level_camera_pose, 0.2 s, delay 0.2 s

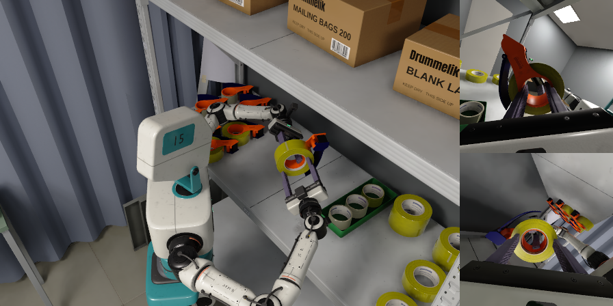R 201 1033 1086, -10 0 99, -82 57 -8, 90. L 194 1022 1137, 10 0 -100, -81 -58 -8, 44. Base. Camera 1301, -2 66 75, 100 3 0
R550758521490500599418557492090 L548756534510500400419442492044 B500500500

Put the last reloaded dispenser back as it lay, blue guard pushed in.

R555778521490500599418557491090 L548755534510500401419442492058
